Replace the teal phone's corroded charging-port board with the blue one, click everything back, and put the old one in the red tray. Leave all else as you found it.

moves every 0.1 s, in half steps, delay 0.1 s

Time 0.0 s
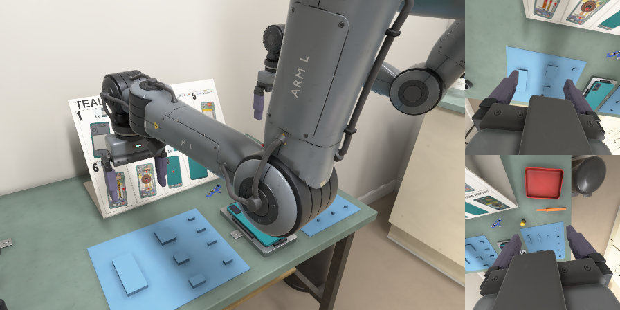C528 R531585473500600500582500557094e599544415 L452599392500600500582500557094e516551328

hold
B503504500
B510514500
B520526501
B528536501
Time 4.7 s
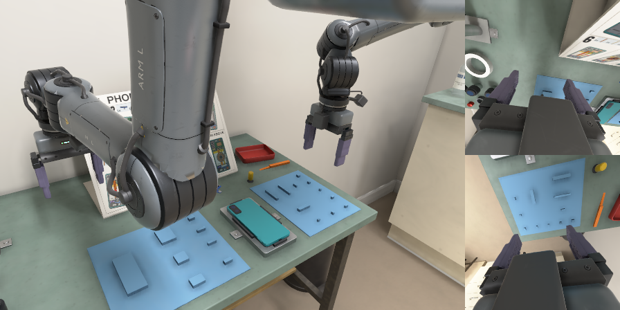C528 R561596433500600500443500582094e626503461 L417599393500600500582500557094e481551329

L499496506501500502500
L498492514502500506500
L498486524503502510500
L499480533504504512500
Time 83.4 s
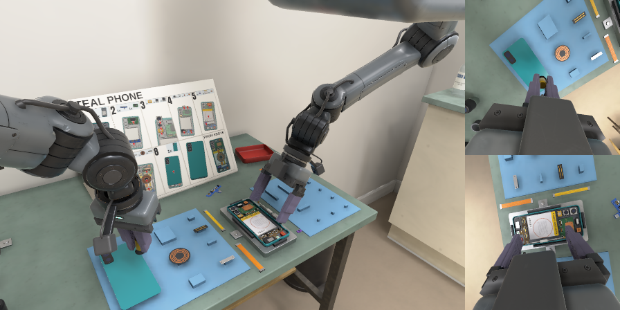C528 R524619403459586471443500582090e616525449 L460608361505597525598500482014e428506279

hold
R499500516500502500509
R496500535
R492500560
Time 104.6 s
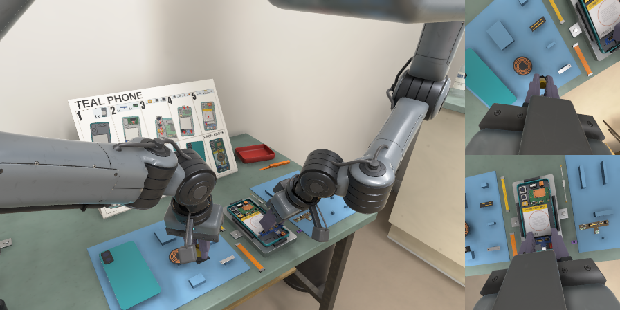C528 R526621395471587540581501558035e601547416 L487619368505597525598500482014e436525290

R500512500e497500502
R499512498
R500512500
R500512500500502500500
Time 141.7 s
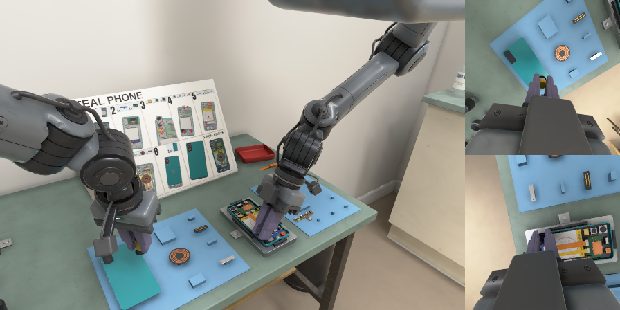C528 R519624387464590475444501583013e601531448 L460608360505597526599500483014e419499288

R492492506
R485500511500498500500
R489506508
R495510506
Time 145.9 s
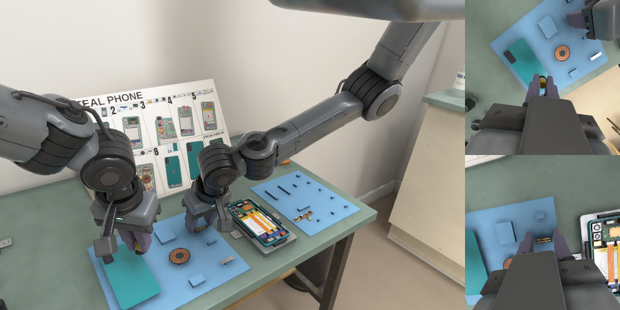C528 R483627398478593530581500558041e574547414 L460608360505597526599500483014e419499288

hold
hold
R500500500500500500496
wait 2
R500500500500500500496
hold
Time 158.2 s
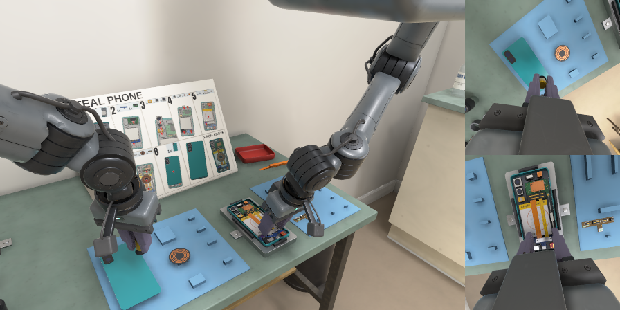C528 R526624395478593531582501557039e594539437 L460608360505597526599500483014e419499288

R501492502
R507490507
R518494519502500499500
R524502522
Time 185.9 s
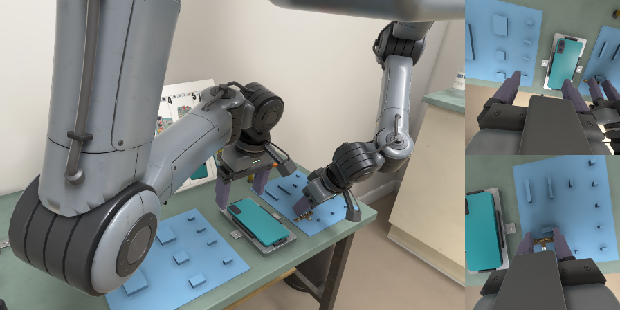C528 R549627416470586540580500560042e602529450 L506601390490598514582500557086e470547305

R498506501e514504492
Re509502496
hold
hold
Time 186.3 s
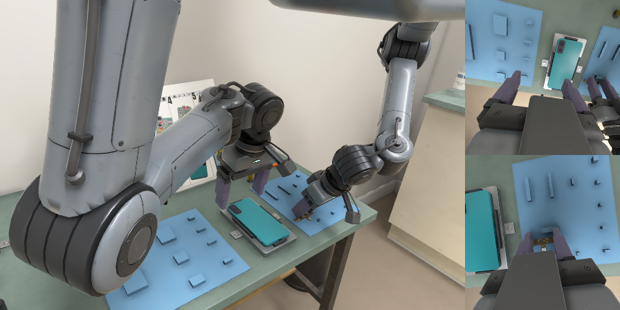C528 R549628417470586540580500560042e603529449 L506600390490598514582500557086e470547305

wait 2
R500500500500498500494
hold
R500500500500500500500
hold
R500500500500500500494
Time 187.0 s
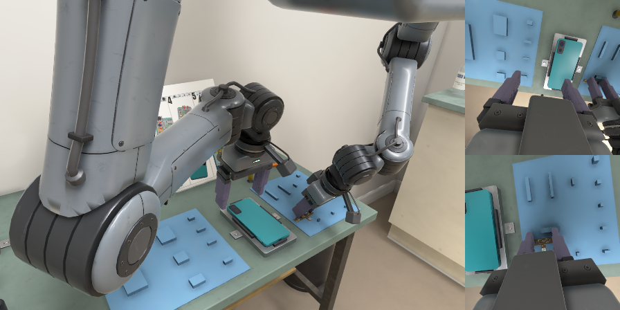C528 R549628417470586540580500560036e604529449 L506600390490598514582500557086e470547305

hold
R500500500500500500494
hold
R500496500
R500490500e507500500
R497478512e523494501
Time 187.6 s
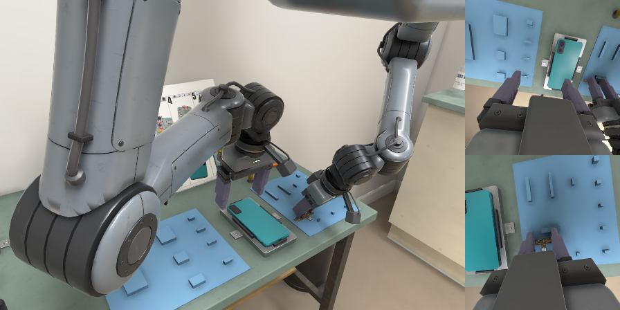C528 R549627417469586540580500560035e604529449 L506600390490598514582500557086e470547305

R493462527e542482504
R485462551e561472505
R474474573e563466509
R468486589e549462516
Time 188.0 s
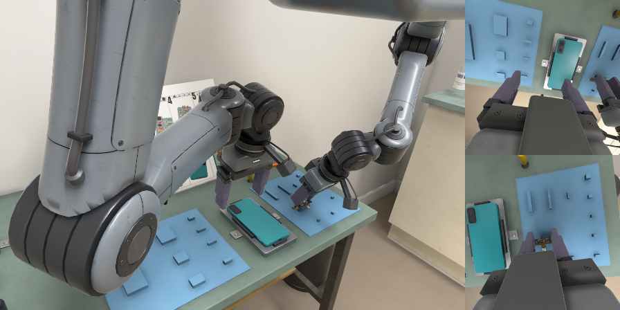C528 R546620425470586540580500560035e616523451 L506600390490598514582500557086e470547305

R468494595498502501500e533464518
R469498597e520470518
R469498597e511476515
R467498598500500500500e501482514
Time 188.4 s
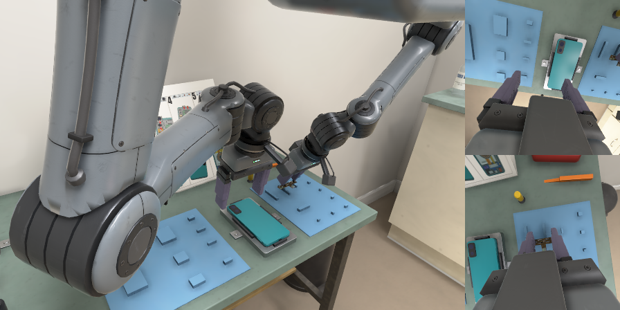C528 R539619446470586541580500559035e621517455 L506600390490598514582500557086e470547305

R468500595e492488513
R468500595500502500500e485492513
R466498596e478494514
R466498596e472496516 Le510502500
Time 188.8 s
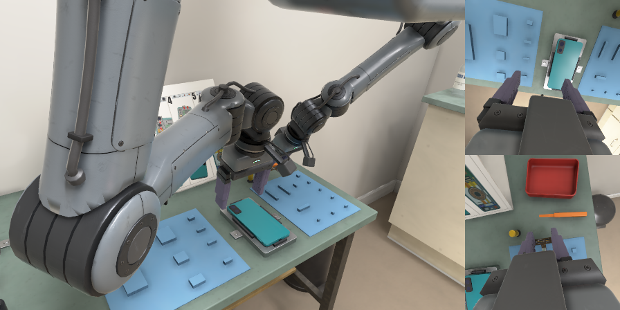C528 R533619464470586541581500559035e619515457 L506600390490598514582500557086e470547305

R467500598e469498515
R469500594e463500514
R470500591500502500500e461500514
R473502579e461502511
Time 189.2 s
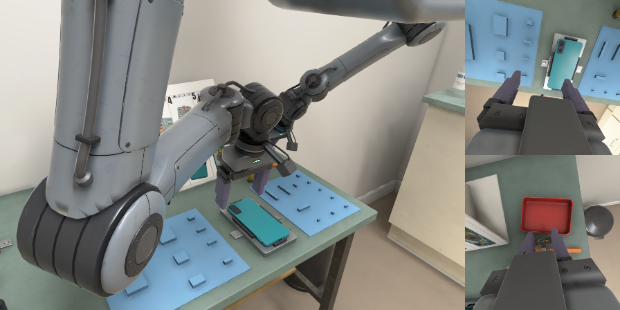C528 R525619488470586541581500558035e610515461 L506600390490598514582500557086e471547305

R481504556
R489504530
R495502511
hold
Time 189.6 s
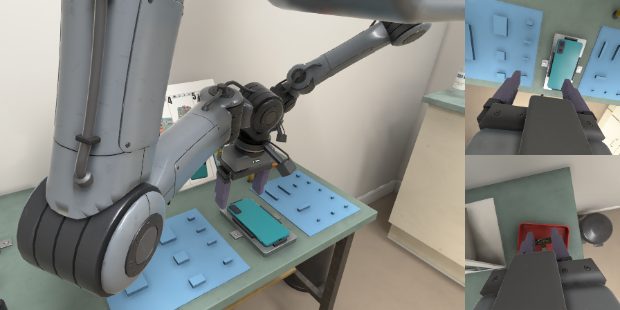C528 R521620499471586541582500558035e605515462 L506600390490598514582500557086e471548305

hold
hold
hold
R502508499
R502516499
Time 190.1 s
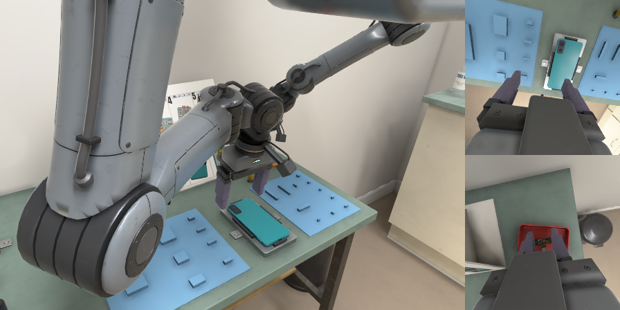C528 R521620499471586541582500558035e605515461 L506600390490598514582500557086e471548305

R500524497
R500526497
R500524497
R500520500
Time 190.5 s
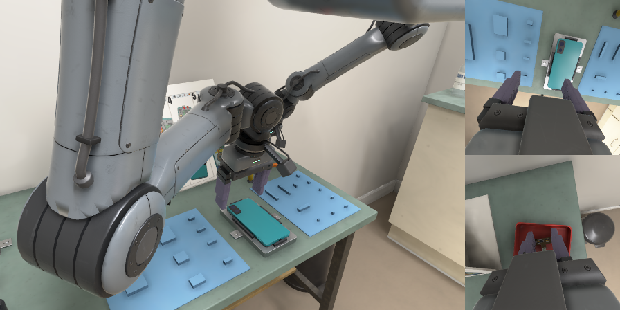C528 R521625498471586541582500558035e603518460 L506600390490598514582500557086e471548305

R501512502
R500506500
R500502500499502498500
hold
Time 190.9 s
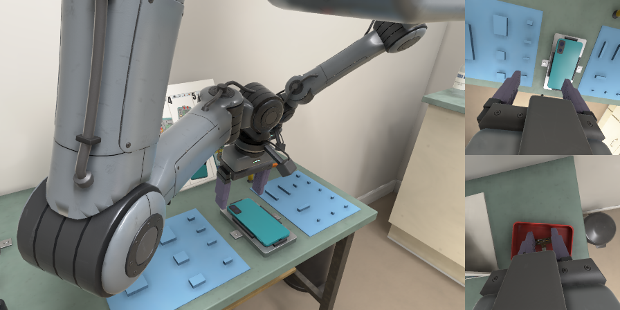C528 R521628499471587541582500557035e602519459 L506600390490598514582500557086e471548305

R500500500500500500500
hold
hold
R500500500500500500510
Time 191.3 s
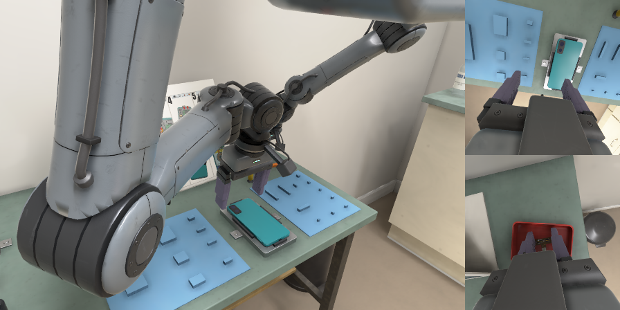C528 R521628499471587541582500557035e602519459 L506600390490598514582500557086e471548305

R500500500500500500509
hold
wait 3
R500498500
R500492500
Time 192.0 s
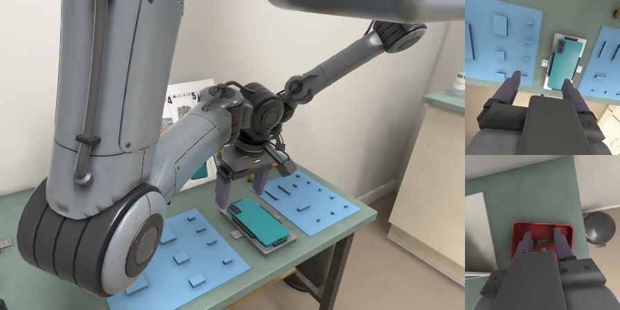C528 R521628499471587541582500557044e602519459 L506600390490598514582500557086e471548305

R500482500
R504466495
R509450489e529472513
R522440479e545464514
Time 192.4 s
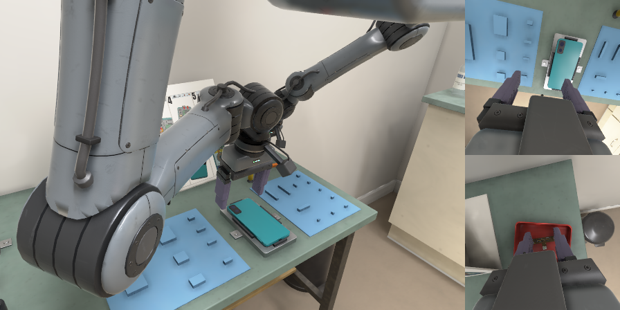C528 R522622498471586541582500557044e606515461 L506600390490598514582500557086e471547305

R531434468e557462508
R542438455e564464500
R549446445e566464496
R554456439
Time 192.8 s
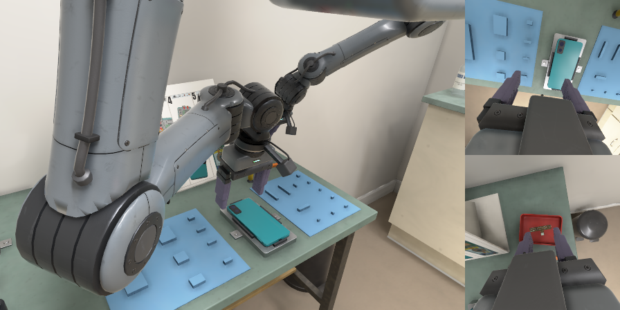C528 R530608490471586541582500557044e620507462 L506600390490598514582500557086e471547305

R559458438
R557460439
R552464443
R540472456
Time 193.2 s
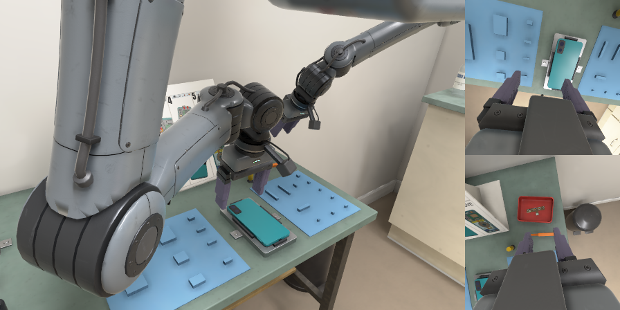C528 R541599478471586541582500557044e631501459 L506600390490598514582500557086e471547305

R526482471
R512492486
R504498495
hold
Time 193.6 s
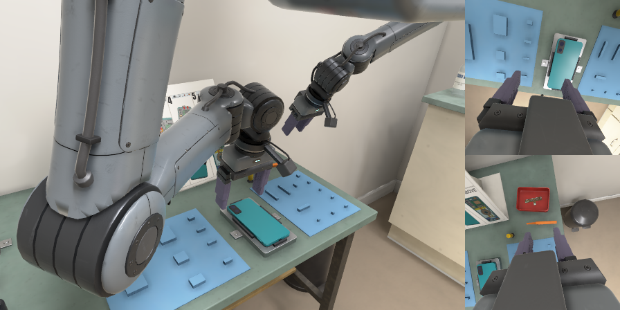C528 R547595471471586541582500557044e637497457 L506600390490598514582500557086e471547305

hold
hold
hold
hold
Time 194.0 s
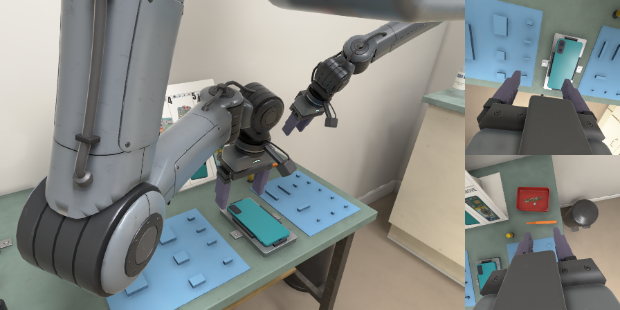C528 R547595471471587541582500557044e637497457 L506600390490598514582500557086e471547305

hold
hold
hold
hold
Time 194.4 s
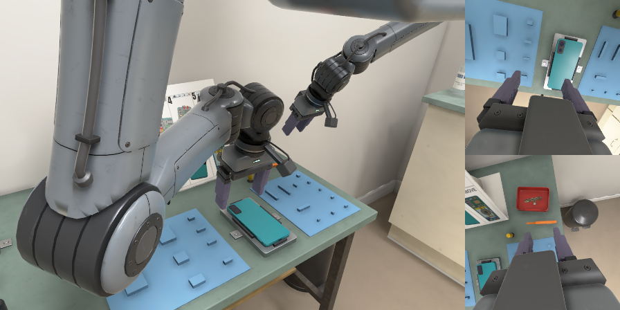C528 R547595471471587541582500557044e637497457 L506600390490598514582500557086e471547305

done
